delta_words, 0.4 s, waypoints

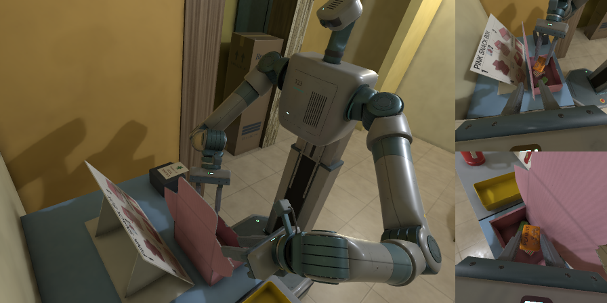R 16 651 577, 1 81 -59, -100 0 -2, 51. L 88 533 397, -45 71 54, 77 0 64, 40. Base. Camera 1595, 7 55 83, 99 -13 0

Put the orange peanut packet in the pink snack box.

R right 2 down 26 near 3 tipaway 0 close 10 L away 1 tipaway 0 B500500500
